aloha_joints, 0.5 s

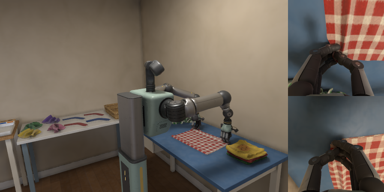R joints 99 14 -126 62 -63 23 -38, 659 -173 860, 0 -1 -100, -100 2 0, 0, tips 0 0 139, 23 0 142, 0 10 146, -23 -1 142. L joints 98 13 -125 59 -64 23 137, 664 166 860, 0 0 -100, -100 4 0, 0, tips 0 2 141, 23 1 142, 0 -12 146, -23 -1 142. Torso joints 723. Base. Camera -630 -1044 1559, 51 84 -21, 85 -53 -5
[1.707, 0.222, -2.181, 1.030, -1.124, 0.402, 2.389, 0.00, 0.000, 0.002, 0.141, 0.023, 0.001, 0.142, 0.000, -0.012, 0.146, -0.023, -0.001, 0.142, 1.727, 0.242, -2.205, 1.081, -1.103, 0.397, -0.666, 0.00, 0.000, 0.000, 0.139, 0.023, 0.000, 0.142, 0.000, 0.010, 0.146, -0.023, -0.001, 0.142, 0.723, 0.000, 0.000, 0.000]

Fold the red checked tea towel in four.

[1.804, 0.323, -2.105, 1.248, -1.200, 0.350, 2.460, 0.00, 0.000, -0.011, 0.133, 0.023, 0.002, 0.142, 0.000, 0.003, 0.141, -0.023, 0.002, 0.142, 1.829, 0.338, -2.144, 1.291, -1.170, 0.358, -0.596, 0.00, 0.000, 0.011, 0.134, 0.023, -0.004, 0.141, 0.000, -0.005, 0.141, -0.023, -0.002, 0.142, 0.723, 0.000, 0.000, 0.000]
